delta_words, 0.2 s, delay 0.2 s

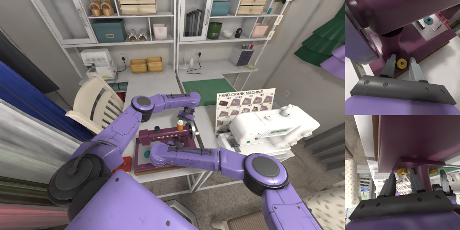R 66 596 295, 57 68 46, -63 1 77, 37. L 49 596 411, -37 71 -60, -86 0 52, 37. Base. Camera 721, 0 74 68, 100 0 0

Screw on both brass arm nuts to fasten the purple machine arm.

R left 1 up 6 near 2 ccw 54 open 7 L left 1 up 4 away 2 ccw 53 open 7 B500500500
